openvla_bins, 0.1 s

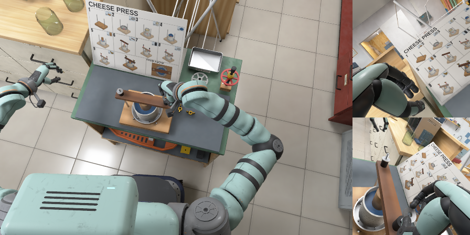R -40 -68 885, -18 40 90, -52 -81 26, 9, tips 14 24 90, 15 54 92, 5 37 57. L -455 -164 955, 30 -7 95, -23 96 15, 15, tips 13 -25 104, 18 -53 105, 4 -53 105. Base. Camera 1069, 0 -29 -96

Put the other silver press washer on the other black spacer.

128 128 128 128 128 128 18 128 128 128 128 128 128 128 128 128 128 128 128 128 128 128 49 128 128 128 128 128 128 128 128 128 128 128 128
